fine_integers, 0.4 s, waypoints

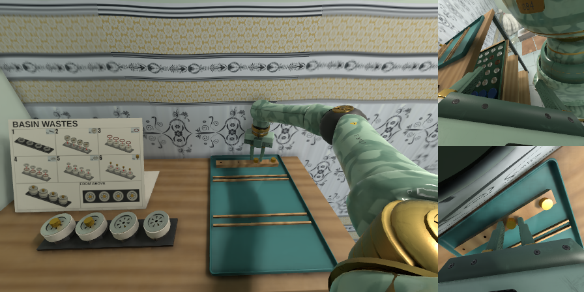R 513 -601 45, 0 0 -100, -88 -48 0, 29. L 272 37 -19, -35 -82 -45, -53 57 -63, 110. Base. Head -43 33. Camera 169 -61 505, 61 -57 -54, -68 -73 0
51336,-60061,4467,27022,-15950,-45,2857,27237,3661,-1858,4368,-22277,11550,11000,0,0,0,-7489,5752

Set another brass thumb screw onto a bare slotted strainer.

51297,-60032,4001,27026,-15955,3,2857,27207,3685,-1845,4362,-22278,11556,11000,3,4,0,-7488,5756
